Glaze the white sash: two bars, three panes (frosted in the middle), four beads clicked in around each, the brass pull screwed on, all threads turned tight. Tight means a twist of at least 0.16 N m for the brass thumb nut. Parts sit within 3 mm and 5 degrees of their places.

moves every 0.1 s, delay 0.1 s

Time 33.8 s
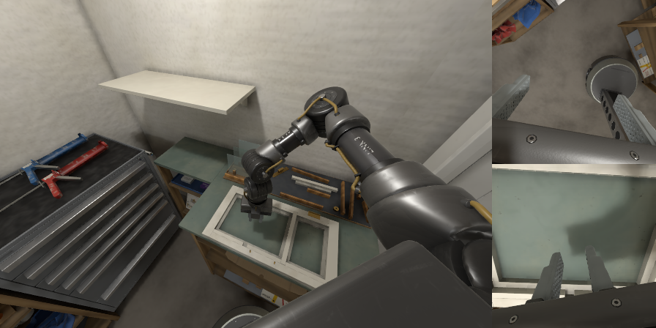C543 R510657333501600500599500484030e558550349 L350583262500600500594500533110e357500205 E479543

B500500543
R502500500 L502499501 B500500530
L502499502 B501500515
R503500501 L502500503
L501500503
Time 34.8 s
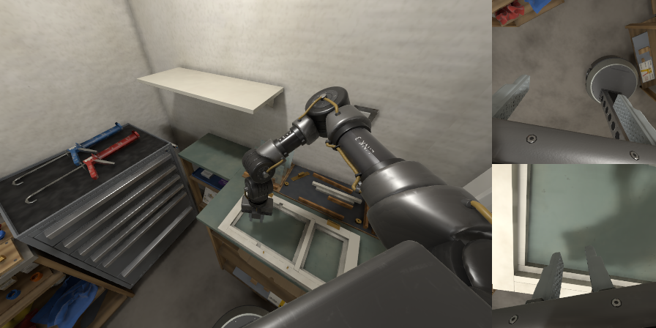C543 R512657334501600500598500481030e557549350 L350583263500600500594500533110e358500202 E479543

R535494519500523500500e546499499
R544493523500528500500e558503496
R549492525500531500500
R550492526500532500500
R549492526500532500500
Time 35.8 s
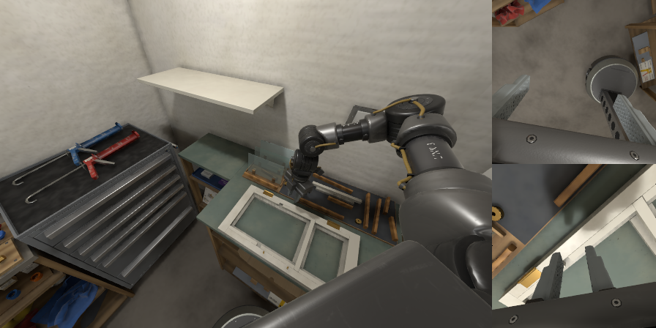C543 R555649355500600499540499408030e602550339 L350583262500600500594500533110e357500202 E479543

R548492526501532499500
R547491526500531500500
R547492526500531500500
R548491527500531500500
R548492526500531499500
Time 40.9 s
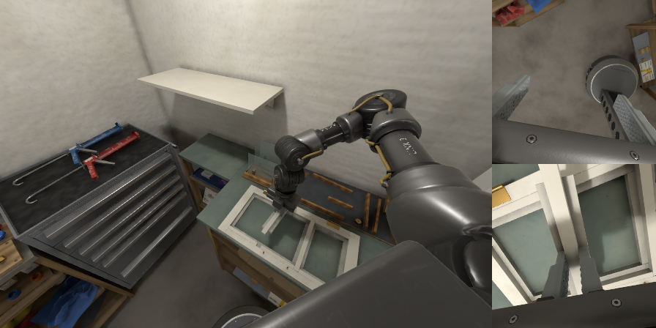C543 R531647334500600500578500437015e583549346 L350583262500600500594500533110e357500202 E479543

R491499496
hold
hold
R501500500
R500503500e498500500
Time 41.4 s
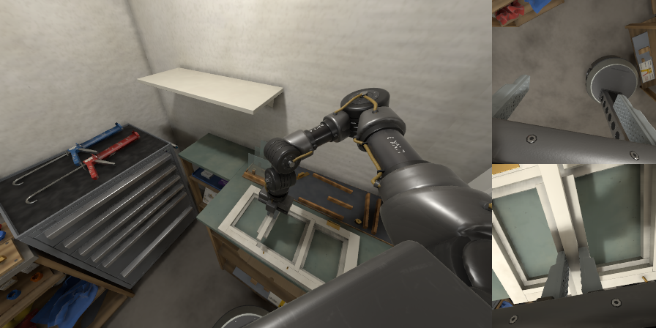C543 R526646332500600500584500445015e577549348 L350583262500600500594500533110e357500202 E479543

R500520501e496512501
R500537502
R501540501499500501500
R501529501498499502500
R501516500
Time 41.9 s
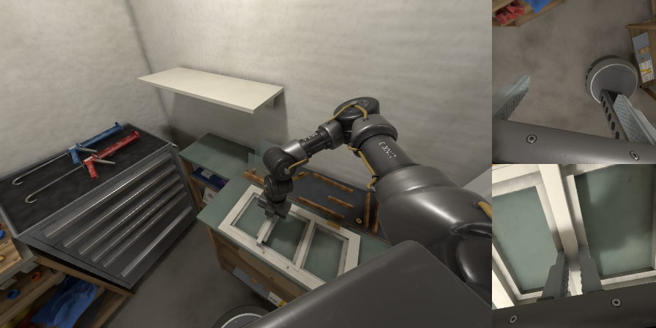C543 R526657332500600499584499445015e576557348 L350582262500600500594500533110e358500202 E479543

R500507499
R500501499
R501500499499501500500
R502500499
hold
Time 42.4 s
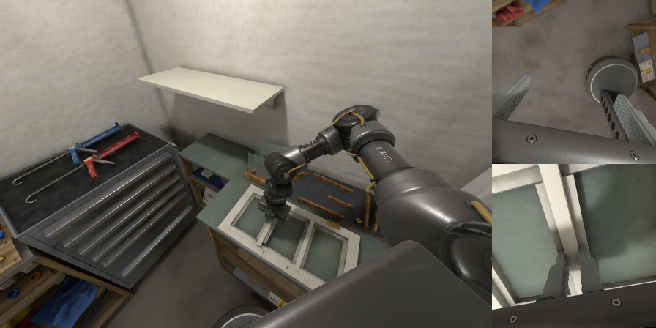C543 R526661332499600498584500445015e577560348 L350583262500600500594500533110e358500202 E479543

R502501500500500500500
R502501502
R501502502502500499500
R500502501502500499500
R500501501502500499500
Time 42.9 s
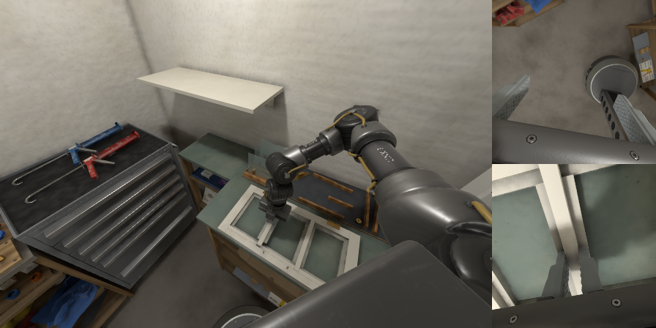C543 R527662333499600498584500445015e577560348 L350582262500600500594500533110e357500202 E479543

R499501501501501499500
R499501502501502499500
R498501502
R499502501
R500503500
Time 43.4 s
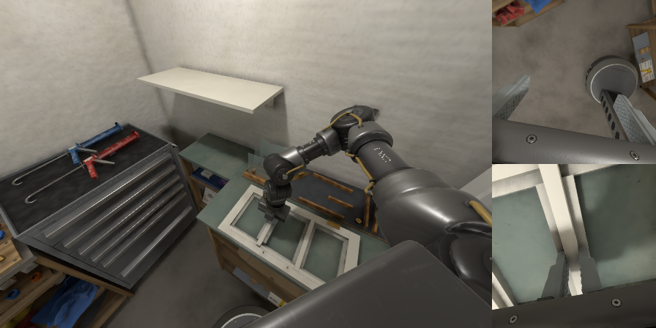C543 R526662333501600500583499445015e575561348 L350582262500600500594500533110e357500202 E479543

R500506499
R500507499500500500500
R500506499
R500504500
hold
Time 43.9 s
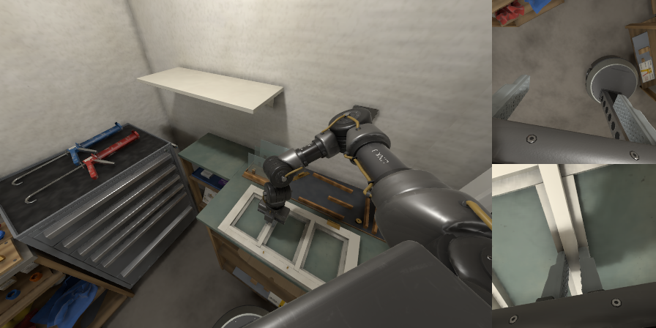C543 R526665332501600500583499445015e575563348 L350582262500600500594500533110e357500202 E479543

hold
hold
R500501500500500500515
hold
hold
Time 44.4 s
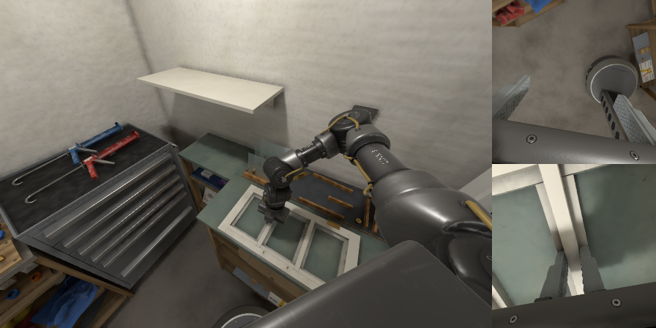C543 R526665333500600500583500445030e575563348 L350582262500600500594500533110e357500202 E479543

hold
R501498500
R501488501500503500500
R501477504500509500500
R501475511500523500500
R502480517500537500500e508484499
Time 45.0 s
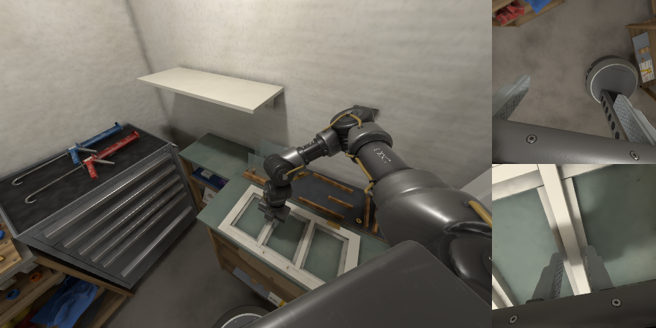C543 R527661333500600500580500441030e576560348 L350582262500600500594500533110e357500202 E479543

R503486521500545500500e509487499
R503487522500546500500
R503487522500547500500
R503486521500547500500
R503487521500547500500
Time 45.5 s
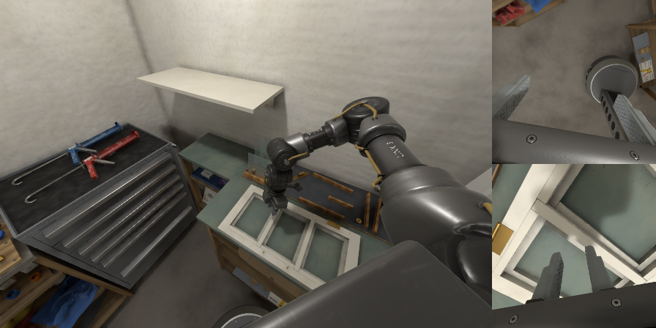C543 R528652344500600499514499401030e582554347 L350582262500600500594500533110e357500202 E479543

R503486522501547500500
R503487522501546500500
R503487522500547500500e504491499
R503487521500547500500e502493499
R503486521500547500500e502494499
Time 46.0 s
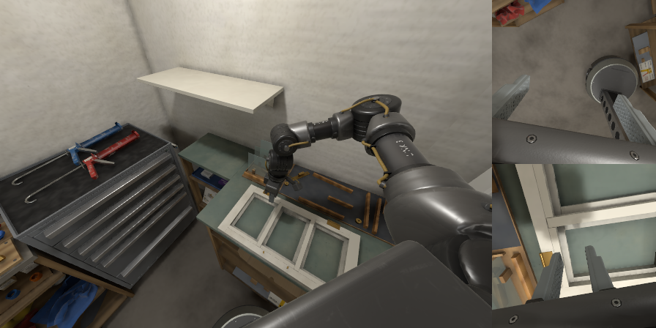C543 R530647353500600500444500417030e584552346 L350582262500600500594500533110e357500202 E479543

R503487521500547500500e500490499
R504487522500547500500e499486499
R503487521500546499500e498488500
R503486522500547500500e497487500
R503487522500547500500e496488500
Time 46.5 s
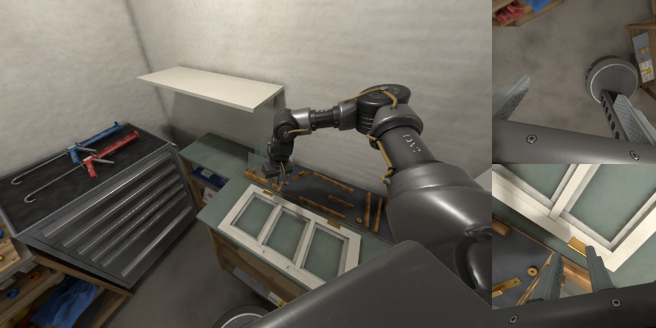C543 R532639364500600500402500483030e584546346 L350581262500600500594500533110e358500202 E479543

R503487522500547500500
R502487521500547500500e495490500
R503487521500546500500e492491501
R503486521500546499500e493493501
R503486521500547500500e491492501
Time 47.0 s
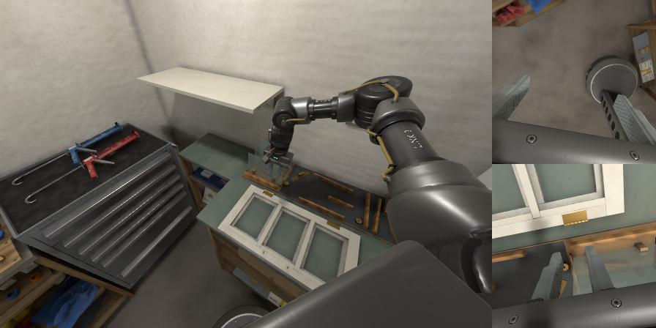C543 R533634375499600500419500559030e582542346 L350582262500600500594500533110e357500202 E479543

R503487522500547500500e492490500
R503487522500547500500e490492501
R503487521500547499500e489493501
R503486521500546499500e488494501
R503487521500546500500e488494501
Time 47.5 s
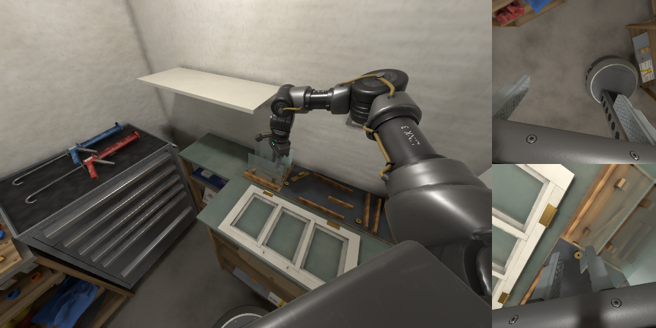C543 R535627386500600500487500599030e578538346 L350583262500600500594500533110e357500202 E479543

R503488520500544500500e487494501
R502490517501536500500e489495501
R502493512501526500500
R501496506500514500500
hold
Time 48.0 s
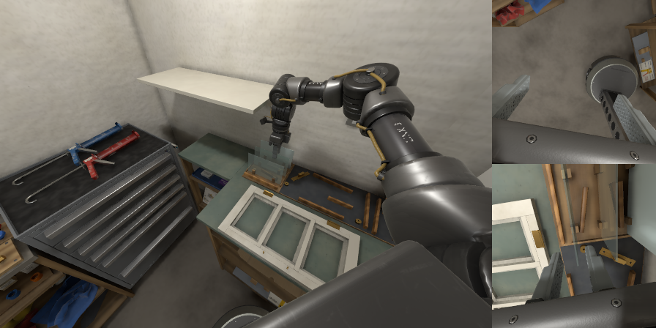C543 R536622394500600500551500586030e572536347 L350583262500600500594500533110e357500202 E479543

hold
hold
R501513499
R501527498
R501537497
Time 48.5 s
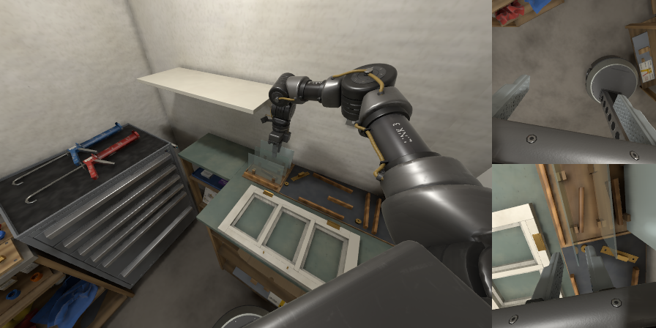C543 R536623395500600500555500584030e572537347 L350583262500600500594500533110e357500202 E479543

R500536498
R500532499
R500525499
R500514500
hold
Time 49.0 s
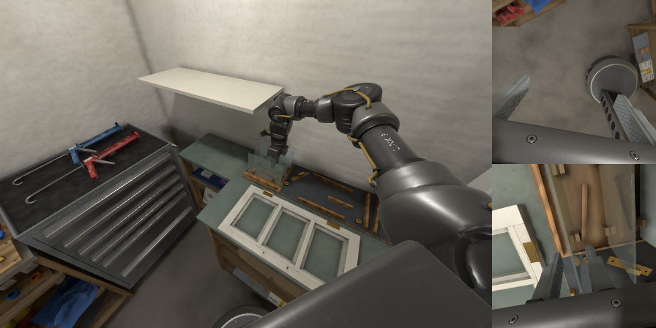C543 R537639394500600500554500584030e571547348 L350583262500600500594500533110e357500202 E479543

R500500500
hold
hold
R500499500500500500470
hold
hold
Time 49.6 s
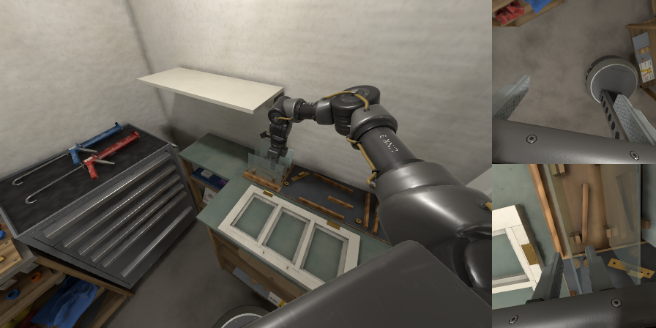C543 R537640394500600500554500584029e571548349 L350583262500600500594500533110e357500202 E479543

hold
hold
hold
R500494500
R500484500
R500474500
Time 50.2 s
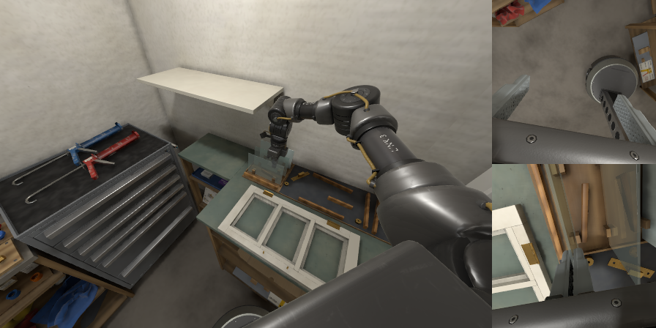C543 R537640394500600500554500584002e571548349 L350583262500600500594500533110e357500202 E479543

R500470499
R498469497501497500500e502478497
R495471492501491499500e502476496
R490480485503481499500
R485494477504471499500
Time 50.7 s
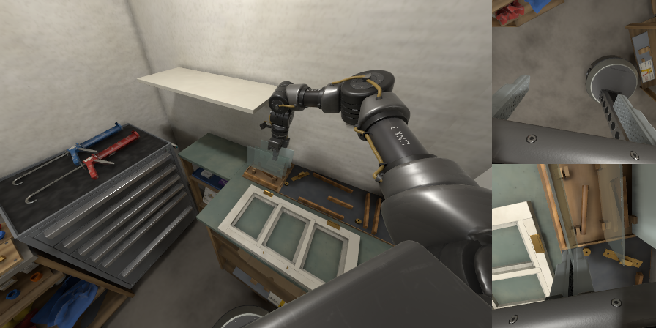C543 R536626393500600501550499587002e573538347 L350583262500600500594500533110e357500202 E479543

R481505471505464499500
R480508469505461499500
R479508469505461500500
R478508469505461501500e504495498
R478508469505461502500
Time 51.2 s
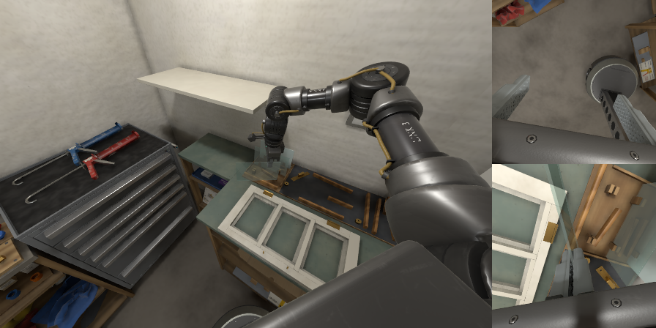C543 R526627380500600509493491599002e576535346 L350583262500600500594500533110e357500202 E479543

R478508468505462502500
R478507469504462503500
R478507469504463504500
R481507473503467504500
R486506479502475503500
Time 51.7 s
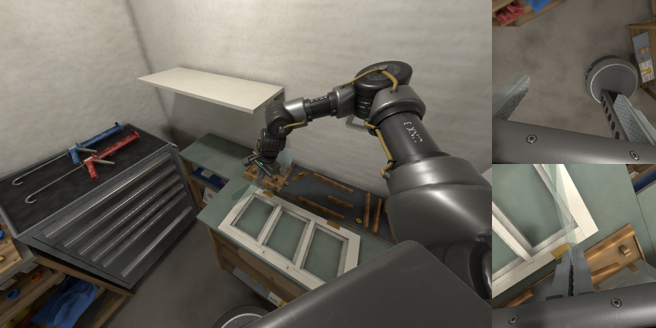C543 R515630365488598514434482573002e578535346 L350582262500600500594500533110e357500202 E479543

R491503487501484502500e499499500
Re499498500
R499499498
hold
hold
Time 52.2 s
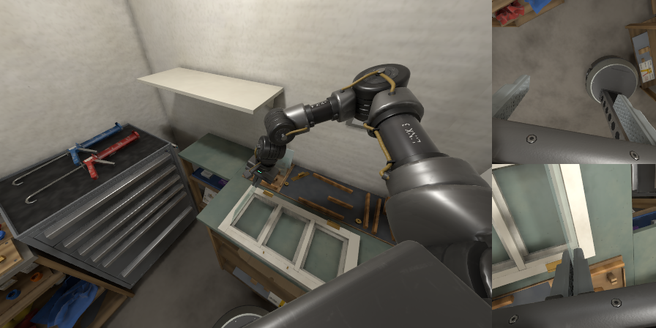C543 R511633358482598512419478554002e578536346 L350583262500600500594500533110e357500202 E479543

R499505499501500500500
R498509498502500499500
R498510498502501499500
R498507499501501499500
R498504498
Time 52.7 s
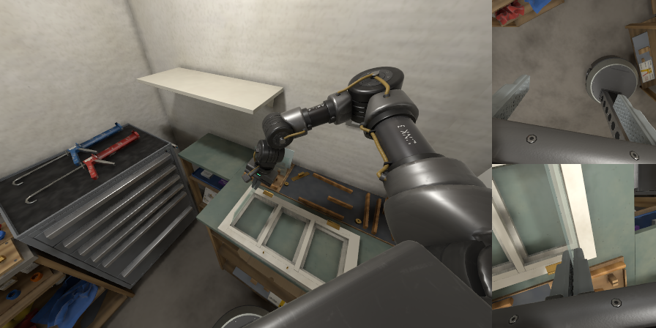C543 R510635358483597514419478554002e576538347 L350583262500600500594500533110e357500202 E479543

R498503498
R499504500499499501500
R500506502498499502500
R500508503
R500509503498500501500
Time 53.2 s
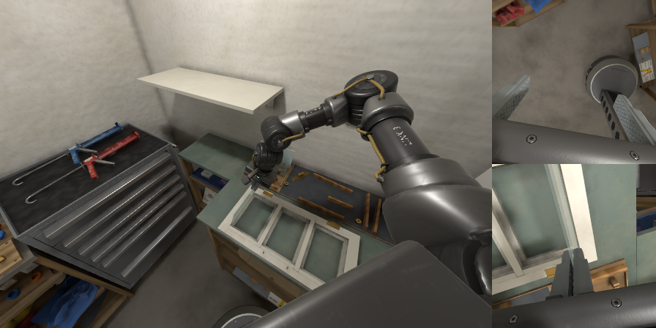C543 R509638358482597514419478554002e575540347 L350583262500600500594500533110e357500202 E479543

R500506502
hold
hold
hold
hold
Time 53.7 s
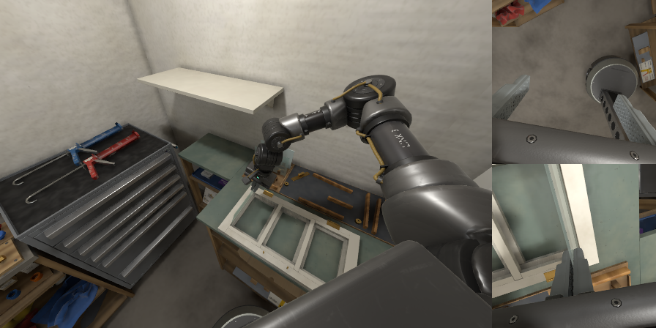C543 R509640359481598512419478554002e576542347 L350583262500600500594500533110e357500202 E479543

R500501500500500500540
R500501500500500500540
R500501500500500500540
R500500500500500500540
R500500500500500500540
R500499500500500500540
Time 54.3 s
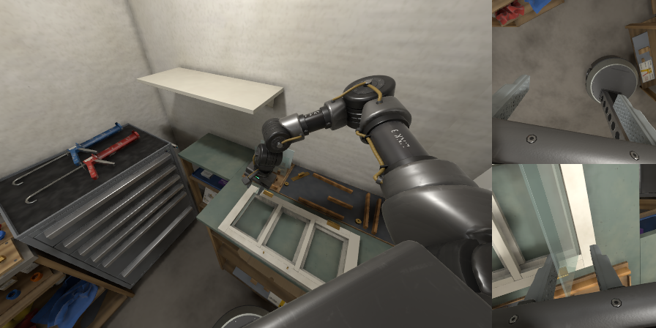C543 R509640359482598512419478554049e575542347 L350583262500600500594500533110e357500202 E479543

R500500500500500500540
R500500500500500500527
R500500500
hold
R496502487
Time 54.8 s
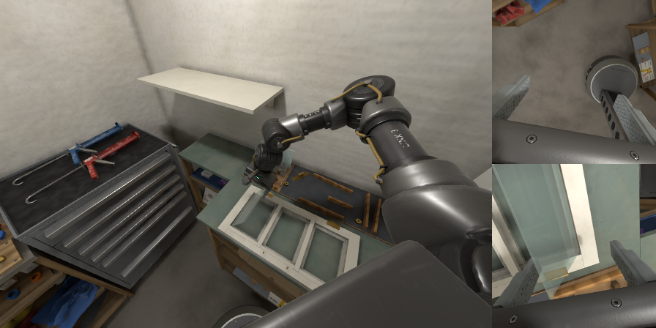C543 R509640359482598512419478554091e575542347 L350583262500600500594500533110e357500202 E479543

R490506464499500499500
R491511455498500498500e476503503
R501515467497500496500e482506502
R510518484497500495500
R514520491496500494500
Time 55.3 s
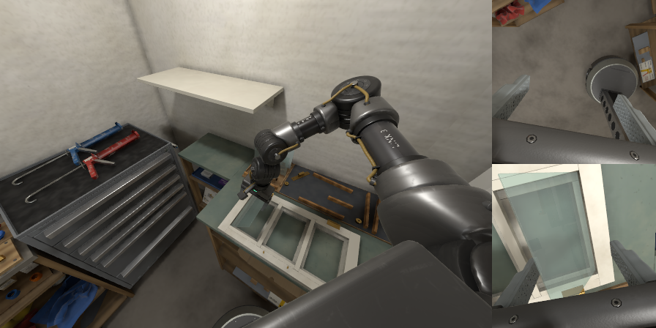C543 R508645345486599509418484554091e569544349 L350582263500600500594500533110e358500202 E479543

R514521493496500494500
R512522494496500494500
R509521494496500494500
R506519495497500495500
R505517496497500496500
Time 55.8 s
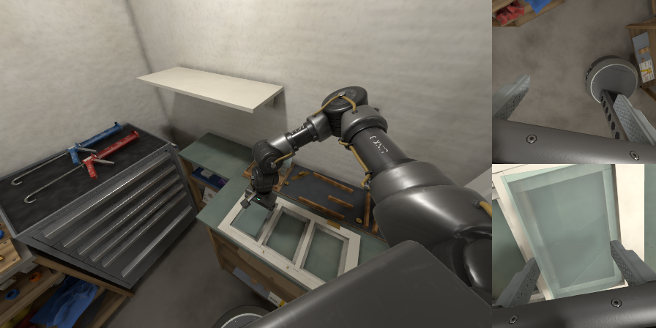C543 R513655341496600502417496555091e565550350 L350582262500600500594500533110e358500202 E479543

R504516498498500497500
R503513499499500498500
R502510499
R501506499500500499500
hold
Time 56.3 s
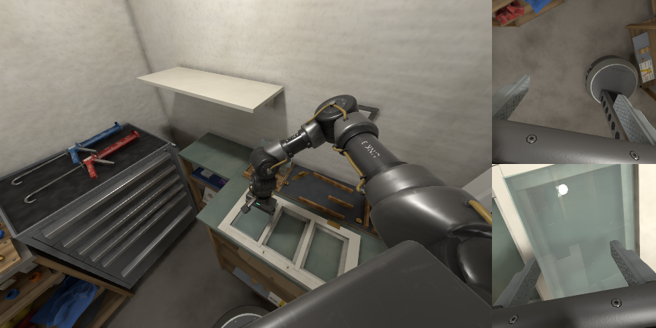C543 R514661340499600500417499555091e563555350 L350582262500600500594500533110e358500202 E479543

R501501500
R501500499
R502500499
R502500499
R502500499
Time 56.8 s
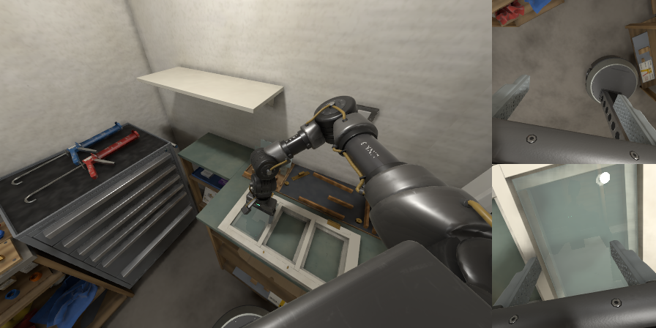C543 R515662340500600500417500555091e563555350 L350582262500600500594500533110e358500202 E479543

hold
hold
hold
R504494508499506501460
R509489518498512502460e518488499
R514482530498520502460e527485498
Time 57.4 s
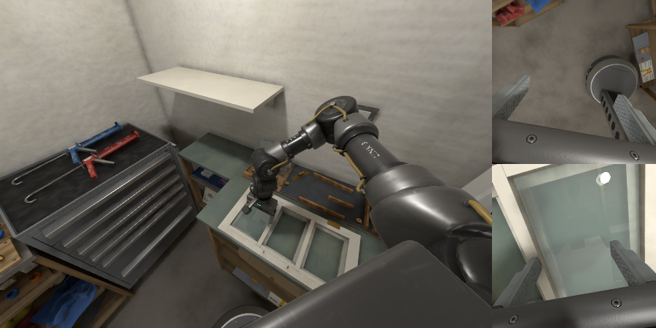C543 R516660342499600499419500559089e567553350 L350582262500600500594500533110e358500202 E479543

R517478537497524502460e530484497
R519475542497528503462e533485495
R519473543497529504500
R519474543498529504500
R518472544498529504500
